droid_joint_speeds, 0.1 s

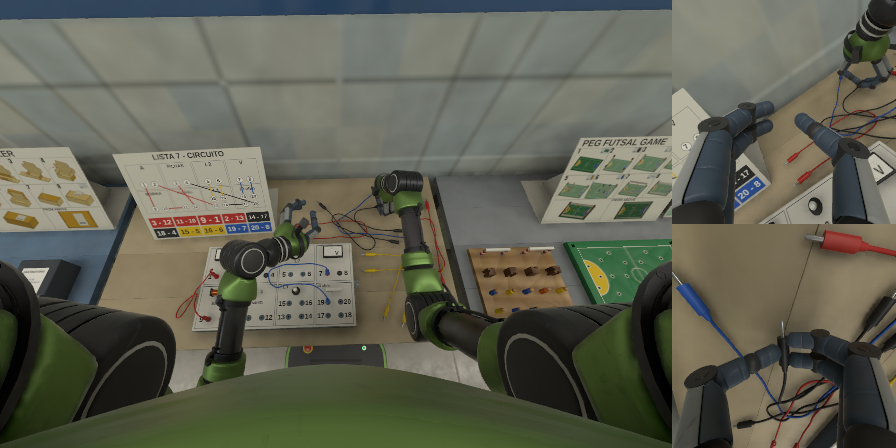R joints -4 10 91 14 -64 159, 591 -160 25, 0 1 -100, -92 -39 0, 5, tips 0 -12 128, 12 11 131, -12 11 130. L joints -9 -25 139 39 -73 34, 459 82 217, 92 -23 -33, -38 -78 -50, 23, tips 0 21 145, 12 -19 146, -12 -19 147. Torso joints 637. Base. Head 0 62. Camera 95 0 825, 47 0 -88, 0 -100 0

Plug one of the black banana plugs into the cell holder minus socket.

[0.02, -0.05, -0.13, -0.01, 0.18, 0.03, 1.00, 0.000, -0.009, 0.008, 0.000, 0.000, 0.000, 0.000, 0.000, 0.000, 0.00, 0.00, 0.00, 0.00, 0.00, 0.00, 0.82, 0.000, 0.000, 0.000, 0.000, 0.000, 0.000, 0.000, 0.000, 0.000, 0.000, 0.000, 0.000, 0.00, 0.00, 0.00]
